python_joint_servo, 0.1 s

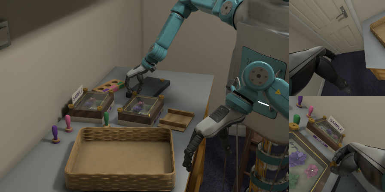R joints 31 97 -80 103 14 -30 110, 307 -598 865, 0 0 -100, 76 -65 0, 16, tips 15 31 123, 24 62 125, 7 63 125. L joints 45 43 -32 123 37 -98 45, 478 233 1056, 0 0 -100, -100 0 0, 96, tips 15 12 123, 21 -106 124, 4 -106 125. Torso joints 375. Base. Camera 917 809 1547, -39 -82 -42, -90 43 -1
right.servo_j([0.542, 1.692, -1.388, 1.799, 0.249, -0.525, 1.922])
right.gripper.move(0.016)
right.move_thumb(0.015, 0.031, 0.123)
right.move_index(0.024, 0.062, 0.125)
right.move_middle(0.007, 0.063, 0.125)
left.servo_j([0.777, 0.742, -0.563, 2.152, 0.650, -1.711, 0.785])
left.gripper.move(0.096)
left.move_thumb(0.015, 0.012, 0.123)
left.move_index(0.021, -0.106, 0.124)
left.move_middle(0.004, -0.106, 0.125)
torso.move(0.375)
base.move(0.000, 0.000, 0.000)

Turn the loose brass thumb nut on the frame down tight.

right.servo_j([0.544, 1.686, -1.384, 1.806, 0.269, -0.558, 1.933])
right.gripper.move(0.000)
right.move_thumb(0.018, 0.058, 0.114)
right.move_index(0.022, 0.048, 0.120)
right.move_middle(0.006, 0.050, 0.120)
left.servo_j([0.778, 0.741, -0.564, 2.151, 0.649, -1.712, 0.785])
